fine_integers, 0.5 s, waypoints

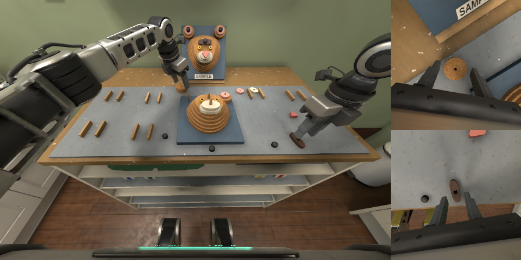R 356 -323 55, 0 0 -100, 18 -98 0, 34. L 645 63 47, 22 -20 -96, -69 -72 -1, 63. Base. Head 0 50. Camera 117 0 352, 64 0 -77, 0 -100 0
35616,-32303,5516,31249,2819,-77,3403,64532,6289,4652,27873,-11251,4245,6281,0,0,0,12,8723

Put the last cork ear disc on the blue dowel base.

35630,-32291,5530,31247,2820,-76,3403,64458,6293,3133,27871,-11258,4244,2281,2,4,4,11,8721
